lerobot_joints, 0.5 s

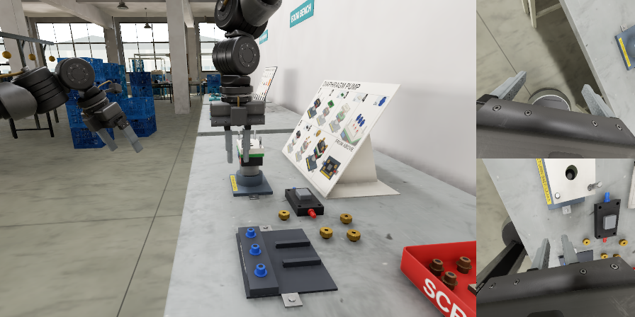R joints 80 23 -111 96 -66 -12 123, 483 -175 119, 1 0 -100, 64 -77 0, 24. L joints -6 2 -16 121 0 -90 16, 426 157 111, 40 -11 -91, -3 -99 11, 110. Torso joints 912. Base. Camera -7 -512 298, 79 54 -29, 56 -83 -2
{"right_j1.pos": 79.7, "right_j2.pos": 22.6, "right_j3.pos": -111.0, "right_j4.pos": 95.9, "right_j5.pos": -65.8, "right_j6.pos": -12.3, "right_j7.pos": 122.5, "right_grip.pos": 22, "left_j1.pos": -6.0, "left_j2.pos": 2.0, "left_j3.pos": -16.3, "left_j4.pos": 121.2, "left_j5.pos": 0.3, "left_j6.pos": -90.1, "left_j7.pos": 16.0, "left_grip.pos": 100, "t1.pos": 912.2, "forward.pos": 0.0, "left.pos": 0.0, "turn_left.pos": 0.0}

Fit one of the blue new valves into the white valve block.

{"right_j1.pos": 72.9, "right_j2.pos": 36.7, "right_j3.pos": -115.4, "right_j4.pos": 110.6, "right_j5.pos": -60.2, "right_j6.pos": -25.0, "right_j7.pos": 120.3, "right_grip.pos": 22, "left_j1.pos": -5.9, "left_j2.pos": 1.9, "left_j3.pos": -16.2, "left_j4.pos": 121.3, "left_j5.pos": 0.3, "left_j6.pos": -90.2, "left_j7.pos": 16.0, "left_grip.pos": 100, "t1.pos": 911.6, "forward.pos": -0.2, "left.pos": 0.0, "turn_left.pos": 0.0}
